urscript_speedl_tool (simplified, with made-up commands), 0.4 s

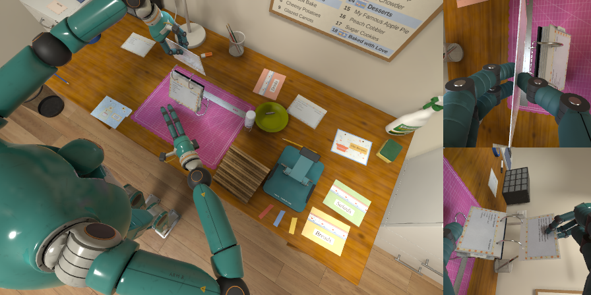R -183 664 335, -47 15 87, 3 -98 18, 120, tips 0 -69 145, 12 68 146, -12 68 147. L -157 614 609, 38 92 7, -53 28 -80, 0, tips 0 7 145, 12 -7 146, -12 -7 146. Base. Camera 948, -1 94 35, 100 1 0

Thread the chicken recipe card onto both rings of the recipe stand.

right: speedl(in_tool([0.000, 0.000, 0.000, 0.00, 0.00, 0.00]), a=5)
right: rq_move(12)
right: set_thumb([0.000, 0.000, 0.000])
right: set_index([0.000, 0.000, 0.000])
right: set_middle([0.000, 0.000, 0.000])
left: speedl(in_tool([0.003, 0.005, 0.006, -0.01, 0.00, -0.01]), a=5)
left: rq_move(255)
left: set_thumb([0.000, 0.000, 0.000])
left: set_index([0.000, 0.000, 0.000])
left: set_middle([0.000, 0.000, 0.000])
set_base([0.000, 0.000, 0.000])
